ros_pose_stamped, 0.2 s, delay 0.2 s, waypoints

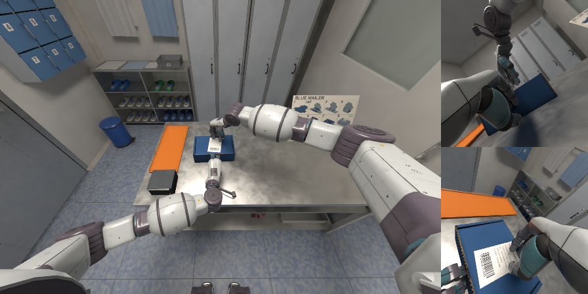R 764 19 910, -1 0 -100, 78 63 -1, 22, tips 19 36 152, 32 79 156, 5 79 155. L 629 27 840, 74 5 -67, -67 -4 -74, 22, tips 21 -36 154, 30 -79 154, 6 -80 154. Base. Head 0 48. Camera 126 0 1533, 67 0 -74, 0 -100 0
right_pose: {position: {x: 0.7641, y: 0.0187, z: 0.9104}, orientation: {x: -0.430, y: -0.903, z: 0.002, w: 0.006}}
right_gripper: {position: 0.0222}
right_thumb: {thumb_x: 0.0189, thumb_y: 0.0364, thumb_z: 0.1518}
right_index: {index_x: 0.0320, index_y: 0.0794, index_z: 0.1558}
right_middle: {middle_x: 0.0047, middle_y: 0.0787, middle_z: 0.1554}
left_pose: {position: {x: 0.6295, y: 0.0272, z: 0.8395}, orientation: {x: -0.665, y: 0.626, z: -0.277, w: 0.298}}
left_gripper: {position: 0.0224}
left_thumb: {thumb_x: 0.0212, thumb_y: -0.0365, thumb_z: 0.1537}
left_index: {index_x: 0.0298, index_y: -0.0791, index_z: 0.1544}
left_middle: {middle_x: 0.0058, middle_y: -0.0795, middle_z: 0.1543}
base: {forward: 0.0000, left: 0.0000, turn_left: 0.000}
head: {pan: -0.001, tilt: 0.835}

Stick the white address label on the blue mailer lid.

right_pose: {position: {x: 0.7823, y: 0.0120, z: 0.8965}, orientation: {x: -0.430, y: -0.903, z: 0.002, w: 0.005}}
right_gripper: {position: 0.0203}
right_thumb: {thumb_x: 0.0201, thumb_y: 0.0369, thumb_z: 0.1526}
right_index: {index_x: 0.0312, index_y: 0.0786, index_z: 0.1554}
right_middle: {middle_x: 0.0055, middle_y: 0.0778, middle_z: 0.1546}
left_pose: {position: {x: 0.6295, y: 0.0272, z: 0.8389}, orientation: {x: -0.665, y: 0.627, z: -0.276, w: 0.297}}
left_gripper: {position: 0.0226}
left_thumb: {thumb_x: 0.0211, thumb_y: -0.0367, thumb_z: 0.1536}
left_index: {index_x: 0.0305, index_y: -0.0788, index_z: 0.1544}
left_middle: {middle_x: 0.0057, middle_y: -0.0794, middle_z: 0.1543}
base: {forward: 0.0002, left: 0.0004, turn_left: 0.000}
head: {pan: 0.001, tilt: 0.835}
